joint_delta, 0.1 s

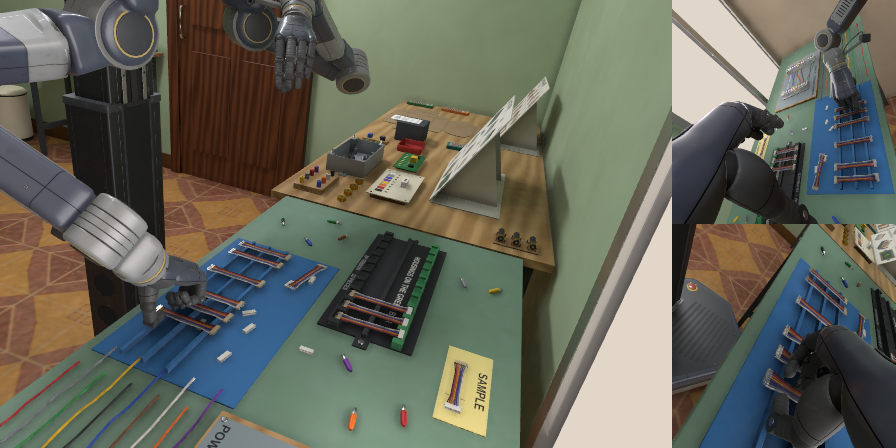R joints 104 77 -123 103 110 -62 -100, 245 -317 8, 0 2 -100, 4 100 2, 9, tips 17 30 106, 18 64 108, 6 43 74, -10 40 66, -22 39 60. L joints 47 75 -43 144 95 -84 27, 249 39 319, 10 -24 -97, -37 89 -26, 96, tips 15 12 123, 21 -106 124, 4 -106 125, -13 -107 122, -28 -104 102. Torso joints 582. Base. Camera 633 -815 490, -25 87 -44, 94 33 12

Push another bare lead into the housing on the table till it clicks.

R500500500500500500500493t500505500i500495500m500500500r500500500l500500500 B500500500
